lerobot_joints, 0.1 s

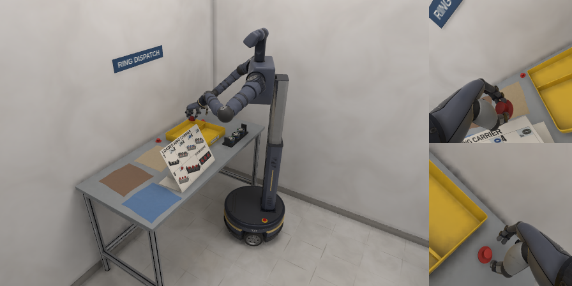R joints 35 63 -75 93 18 -42 82, 496 -395 92, 0 0 -100, 96 -30 0, 44, tips 15 18 125, 24 76 125, 6 77 125, -10 40 66, -22 38 59. L joints 64 60 -79 130 33 -65 64, 489 170 327, 14 -4 -99, -96 25 -14, 20, tips 16 -28 124, 24 -61 126, 6 -65 125, -10 -43 56, -22 -42 51. Torso joints 932. Base. Camera 135 2033 1246, 9 -85 -51, -99 -10 0
{"right_j1.pos": 35.0, "right_j2.pos": 63.2, "right_j3.pos": -74.5, "right_j4.pos": 93.2, "right_j5.pos": 17.6, "right_j6.pos": -42.4, "right_j7.pos": 81.5, "right_grip.pos": 46, "right_thumb_x.pos": 15.0, "right_thumb_y.pos": 17.6, "right_thumb_z.pos": 124.6, "right_index_x.pos": 23.6, "right_index_y.pos": 76.3, "right_index_z.pos": 125.2, "right_middle_x.pos": 6.4, "right_middle_y.pos": 76.7, "right_middle_z.pos": 125.3, "right_ring_x.pos": -9.9, "right_ring_y.pos": 40.4, "right_ring_z.pos": 66.2, "right_little_x.pos": -21.6, "right_little_y.pos": 38.5, "right_little_z.pos": 59.5, "left_j1.pos": 64.2, "left_j2.pos": 59.7, "left_j3.pos": -79.3, "left_j4.pos": 129.7, "left_j5.pos": 33.3, "left_j6.pos": -64.7, "left_j7.pos": 63.5, "left_grip.pos": 21, "left_thumb_x.pos": 15.7, "left_thumb_y.pos": -28.0, "left_thumb_z.pos": 124.4, "left_index_x.pos": 24.1, "left_index_y.pos": -61.3, "left_index_z.pos": 125.8, "left_middle_x.pos": 6.3, "left_middle_y.pos": -64.5, "left_middle_z.pos": 125.4, "left_ring_x.pos": -10.3, "left_ring_y.pos": -43.2, "left_ring_z.pos": 56.0, "left_little_x.pos": -22.1, "left_little_y.pos": -41.6, "left_little_z.pos": 50.7, "t1.pos": 932.5, "forward.pos": 0.0, "left.pos": 0.0, "turn_left.pos": 0.0}

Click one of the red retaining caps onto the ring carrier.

{"right_j1.pos": 33.5, "right_j2.pos": 59.9, "right_j3.pos": -74.3, "right_j4.pos": 86.9, "right_j5.pos": 15.6, "right_j6.pos": -39.2, "right_j7.pos": 82.0, "right_grip.pos": 46, "right_thumb_x.pos": 15.0, "right_thumb_y.pos": 17.4, "right_thumb_z.pos": 124.6, "right_index_x.pos": 23.6, "right_index_y.pos": 76.2, "right_index_z.pos": 124.5, "right_middle_x.pos": 6.4, "right_middle_y.pos": 77.0, "right_middle_z.pos": 125.0, "right_ring_x.pos": -10.0, "right_ring_y.pos": 40.4, "right_ring_z.pos": 66.7, "right_little_x.pos": -21.3, "right_little_y.pos": 38.5, "right_little_z.pos": 59.5, "left_j1.pos": 64.2, "left_j2.pos": 59.8, "left_j3.pos": -79.3, "left_j4.pos": 129.8, "left_j5.pos": 33.3, "left_j6.pos": -64.7, "left_j7.pos": 63.5, "left_grip.pos": 5, "left_thumb_x.pos": 16.2, "left_thumb_y.pos": -39.9, "left_thumb_z.pos": 121.4, "left_index_x.pos": 22.8, "left_index_y.pos": -55.8, "left_index_z.pos": 124.1, "left_middle_x.pos": 5.9, "left_middle_y.pos": -58.1, "left_middle_z.pos": 123.3, "left_ring_x.pos": -10.7, "left_ring_y.pos": -42.7, "left_ring_z.pos": 55.7, "left_little_x.pos": -21.7, "left_little_y.pos": -41.6, "left_little_z.pos": 50.6, "t1.pos": 932.5, "forward.pos": 0.0, "left.pos": 0.0, "turn_left.pos": 0.0}
